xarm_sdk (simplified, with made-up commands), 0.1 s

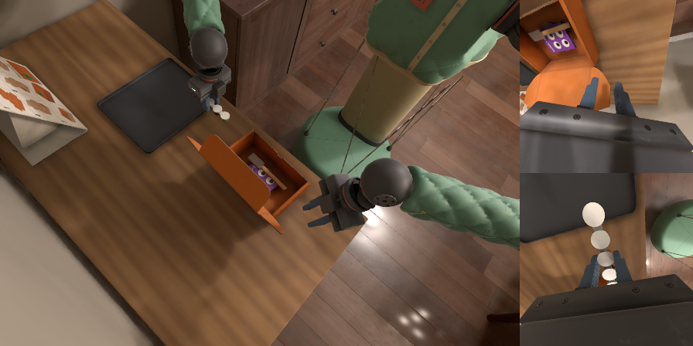R 692 -309 108, 0 0 -100, -100 3 0, 26. L 784 117 185, 30 -29 -91, 53 84 -9, 29. Base. Camera 1078 121 866, -38 -21 -90, -67 74 11
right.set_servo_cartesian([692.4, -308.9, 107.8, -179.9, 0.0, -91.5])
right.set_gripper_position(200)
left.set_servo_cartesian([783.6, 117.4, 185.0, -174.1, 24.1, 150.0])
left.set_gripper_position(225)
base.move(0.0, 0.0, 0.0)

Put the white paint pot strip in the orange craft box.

right.set_servo_cartesian([701.8, -253.6, 116.0, -180.0, -0.1, -91.9])
right.set_gripper_position(155)
left.set_servo_cartesian([783.8, 117.9, 184.9, -174.1, 24.0, 150.0])
base.move(0.1, 0.0, 0.0)
